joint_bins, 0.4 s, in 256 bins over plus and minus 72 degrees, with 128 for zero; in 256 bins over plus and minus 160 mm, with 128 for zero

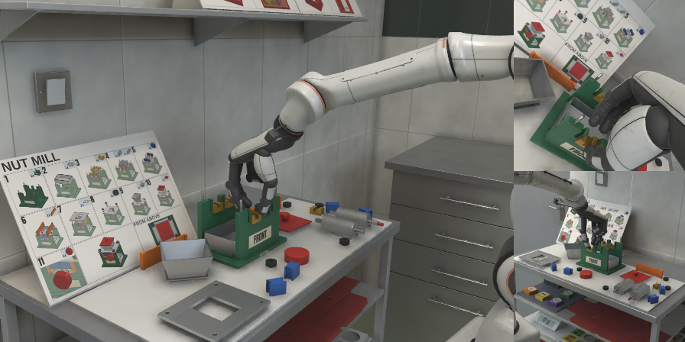R joints -15 -1 110 -24 40 3, 617 135 138, 3 -8 -100, 99 16 2, 30, tips 21 41 177, 34 93 179, 9 92 178, -14 57 92, -31 56 83. Torso joints 408. Base. Camera -190 907 530, 69 -67 -27, -69 -72 2

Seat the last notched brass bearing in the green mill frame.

128 128 127 128 130 127 57 128 128 128 128 128 128 128 128 128 128 128 129 129 127 128 128 128 128 128
